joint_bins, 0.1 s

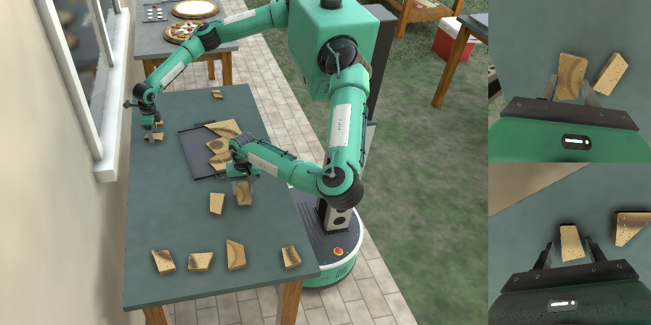R joints 72 16 -95 53 -99 72 52, 729 -133 25, 0 -1 -100, -21 -98 0, 63. L joints 48 64 -77 124 60 -79 148, 415 298 56, 1 0 -100, 100 -5 1, 49. Torso joints 773. Base. Camera 577 1217 1039, -13 -73 -67, -98 19 -1

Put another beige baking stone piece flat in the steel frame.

128 128 128 128 128 128 128 146 133 119 126 126 128 123 101 89 128 128 128 128
